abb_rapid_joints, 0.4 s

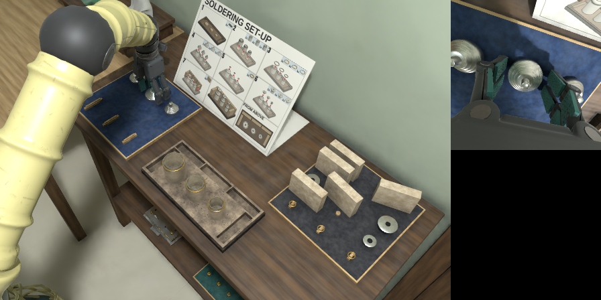R joints 127 -4 27 80 -25 -52 47, 833 59 33, 0 0 -100, -18 -98 0, 71. Torso joints 505. Camera 199 -687 977, 49 36 -79, 60 -80 0
MoveAbsJ [126.7,-4.5,27.4,80.2,-24.9,-51.5,46.7], vmax, fine, tool0;
g_MoveTo 71.3;
Set_torso [505.2];

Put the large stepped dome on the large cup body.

MoveAbsJ [126.5,-4.6,27.3,80.0,-24.9,-51.3,46.6], vmax, fine, tool0;
